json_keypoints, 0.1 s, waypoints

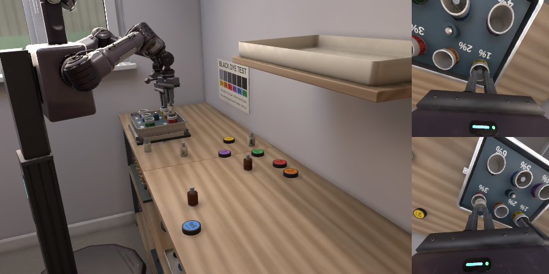R 547 84 176, 0 0 -100, -28 96 0, 12. L 591 251 121, 0 0 -100, -2 100 0, 15. Base. Camera -224 -1463 587, 50 80 -33, 84 -55 -6
{"right": {"points": [546.8, 84.2, 296.4, 551.2, 68.8, 176.4, 542.2, 100.0, 176.4]}, "left": {"points": [591.0, 251.7, 240.9, 590.9, 269.0, 120.8, 591.6, 233.7, 121.0]}, "base": [0.0, 0.0, 0.000]}

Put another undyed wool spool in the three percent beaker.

{"right": {"points": [546.1, 79.7, 286.7, 549.3, 70.1, 166.7, 543.8, 89.3, 166.7]}, "left": {"points": [590.7, 251.4, 240.9, 591.1, 268.7, 120.9, 591.7, 233.4, 121.0]}, "base": [-0.1, -0.1, 0.000]}
